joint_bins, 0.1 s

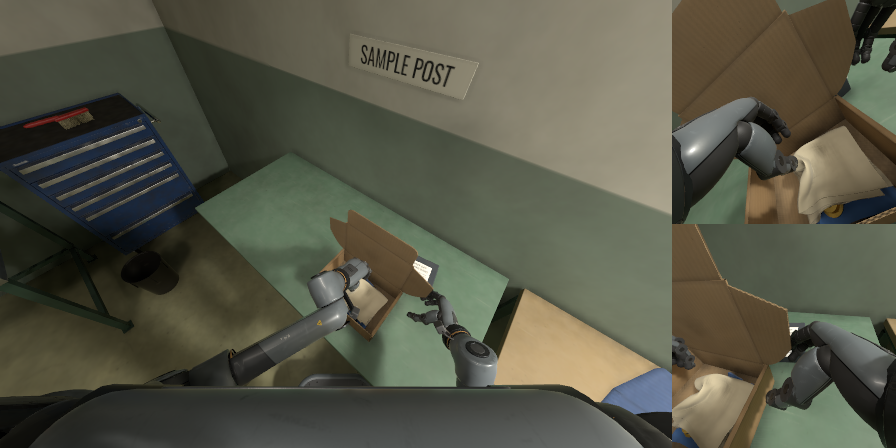R joints -39 44 -26 108 -56 -18 148, 351 -250 142, 40 53 -75, 77 -64 -5, 60, tips 17 8 124, 27 86 125, 6 85 125, -16 85 121. L joints 5 18 -59 98 -8 -41 30, 431 -75 139, 13 -12 -98, -75 64 -18, 30, tips 17 -24 123, 26 -70 124, 6 -70 124, -15 -70 121. Torso joints 888. Base. Head 0 52. Camera 125 0 835, 61 0 -79, 0 -100 0

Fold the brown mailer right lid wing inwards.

127 127 127 129 126 127 128 159 128 128 128 128 128 127 128 128 128 128 128 128 128 128 128 128 128 128 128 80 128 128 128 128 128 128 128 128 128 128 128 128 128 128 128 128 128 128
